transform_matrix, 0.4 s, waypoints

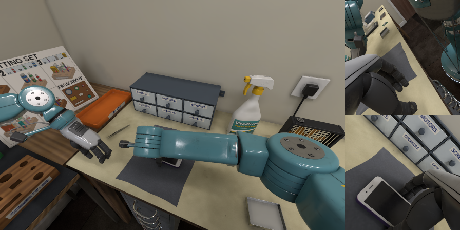R 473 134 16, 0 0 -100, 99 -13 0, 74, tips 15 2 125, 21 91 126, 4 91 126. L 366 334 68, 0 0 -100, -1 100 0, 32, tips 15 -23 124, 21 -70 125, 4 -70 125. Base. Camera 179 23 478, 73 21 -66, 27 -96 0
right matrix: 0.130 0.992 -0.005 0.473 0.992 -0.130 0.003 0.134 0.002 -0.005 -1.000 0.016; gripper: 0.074; thumb: 0.015 0.002 0.125; index: 0.021 0.091 0.126; middle: 0.004 0.091 0.126
left matrix: -1.000 -0.011 0.003 0.366 -0.011 1.000 -0.001 0.334 -0.003 -0.001 -1.000 0.068; gripper: 0.032; thumb: 0.015 -0.023 0.124; index: 0.021 -0.070 0.125; middle: 0.004 -0.070 0.125
base: 0.000 0.000 0.000

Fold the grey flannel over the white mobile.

right matrix: 0.129 0.992 -0.005 0.460 0.992 -0.129 0.003 0.128 0.002 -0.005 -1.000 0.043; gripper: 0.054; thumb: 0.015 0.013 0.125; index: 0.021 0.079 0.126; middle: 0.004 0.079 0.126
left matrix: -1.000 -0.011 0.003 0.364 -0.011 1.000 -0.001 0.319 -0.003 -0.001 -1.000 0.064; thumb: 0.015 -0.024 0.124; index: 0.021 -0.070 0.126
base: -0.001 0.000 0.000
